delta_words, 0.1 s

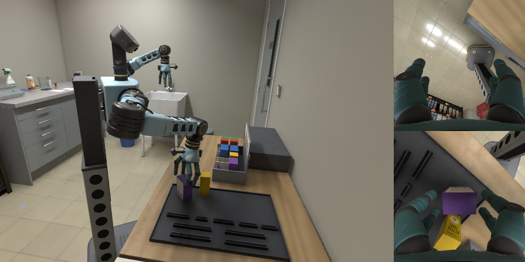R -29 484 770, -18 98 -12, -53 0 85, 74, tips 18 -45 131, 19 45 131, -19 45 131, -19 -45 131. L -213 210 1523, 0 100 0, 42 0 -91, 112, tips 19 66 131, 19 -66 131, -19 -66 131, -19 66 131. Base. Camera 1431, 1 34 94, 100 -4 0

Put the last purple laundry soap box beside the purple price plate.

R down 17 tipaway 0 close 12t500508500i500494500m500492500r500508500 L right 0 tipaway 0 B500500500
